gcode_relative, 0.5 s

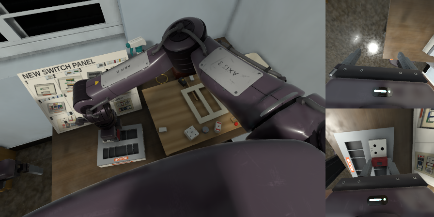R 401 91 75, 0 0 -100, 98 -18 0, 44. L 332 422 126, 0 0 -100, 0 -100 0, 110. Base. Head -20 60. Camera 118 -19 697, 47 -17 -87, -34 -94 0

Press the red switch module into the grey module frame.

T1 G91 G1 X-1.5 Y0.4 Z-4.2 A0.0 B0.0 C0.0 S33.9
